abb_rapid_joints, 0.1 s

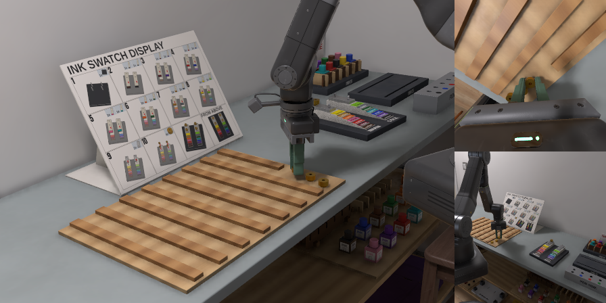R joints -44 48 108 0 24 -26, 385 220 35, 0 0 -100, 93 -36 0, 20. Torso joints 466. Base. Camera -626 911 566, 82 -43 -37, -48 -88 -4
MoveAbsJ [-43.5,48.5,108.1,0.1,23.5,-25.6], vmax, fine, tool0;
g_MoveTo 20.5;
Set_torso [466.5];
Set_base [0.0,0.0,0.0];

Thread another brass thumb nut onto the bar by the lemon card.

MoveAbsJ [-42.2,44.0,108.0,0.1,28.1,-26.4], vmax, fine, tool0;
g_MoveTo 0.4;
